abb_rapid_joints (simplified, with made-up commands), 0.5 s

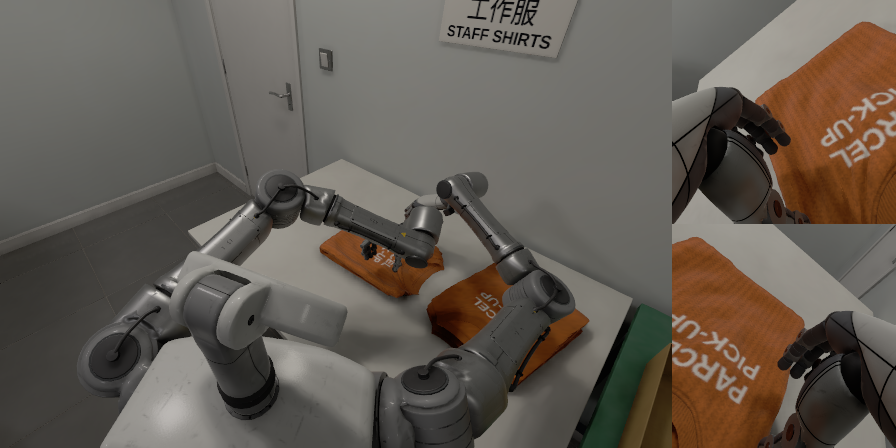R joints 61 55 -39 84 89 -72 -21, 749 -278 99, 1 1 -100, 57 82 1, 69, tips 12 8 134, 25 94 135, 6 94 135, -11 95 131. L joints 111 4 -93 81 91 -101 150, 586 -165 97, 1 2 -100, -57 -82 -2, 69, tips 12 -8 134, 25 -94 135, 6 -94 135, -12 -95 131. Torso joints 592. Base. Camera -114 -145 792, 77 13 -63, 16 -99 -2
T_ROB_R: MoveAbsJ [60.8,54.7,-39.3,84.1,89.3,-71.5,-20.7], v10, fine, tool0;
T_ROB_R: g_MoveTo 69.2;
T_ROB_R: Set_thumb [11.7,8.4,134.0];
T_ROB_R: Set_index [24.5,93.7,135.4];
T_ROB_R: Set_middle [6.5,93.8,135.2];
T_ROB_R: Set_ring [-11.1,94.6,131.1];
T_ROB_L: MoveAbsJ [110.9,3.6,-93.3,80.8,91.4,-101.2,150.5], v10, fine, tool0;
T_ROB_L: g_MoveTo 69.5;
T_ROB_L: Set_thumb [11.6,-8.2,134.0];
T_ROB_L: Set_index [24.9,-93.7,135.4];
T_ROB_L: Set_middle [6.4,-94.0,135.0];
T_ROB_L: Set_ring [-11.5,-94.8,131.3];
Set_torso [592.2];
Set_base [0.0,0.0,0.0];

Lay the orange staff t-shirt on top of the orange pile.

T_ROB_R: MoveAbsJ [58.3,54.1,-39.7,84.6,87.9,-69.4,-21.3], v60, fine, tool0;
T_ROB_R: g_MoveTo 69.3;
T_ROB_R: Set_thumb [11.1,8.2,133.9];
T_ROB_R: Set_index [24.5,93.9,135.4];
T_ROB_R: Set_middle [6.5,93.5,135.2];
T_ROB_R: Set_ring [-11.1,94.4,131.1];
T_ROB_L: MoveAbsJ [108.6,2.5,-94.9,80.9,89.7,-99.9,151.9], v60, fine, tool0;
T_ROB_L: g_MoveTo 69.8;
T_ROB_L: Set_thumb [11.5,-8.0,133.9];
T_ROB_L: Set_index [24.8,-94.0,135.4];
T_ROB_L: Set_middle [6.4,-94.2,135.0];
T_ROB_L: Set_ring [-11.6,-94.6,131.3];
Set_base [0.1,0.1,0.0];
